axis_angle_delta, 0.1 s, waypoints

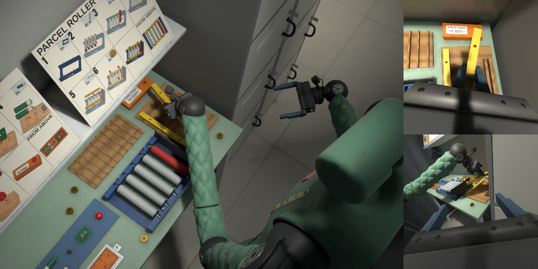R 422 -387 197, 64 75 -19, 76 -65 -2, 110. L 748 -136 116, 64 -11 -76, -18 -98 0, 19. Base. Camera 129 505 1742, 25 -35 -90, -75 -66 5

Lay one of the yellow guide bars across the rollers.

right position: 0.0 0.0 0.0; rotation: -0.32 0.08 0.94 0.5
left position: -0.1 1.5 0.7; rotation: 0.01 0.02 -1.00 5.4; gripper: 0.0
base: 0.0 0.0 0.0
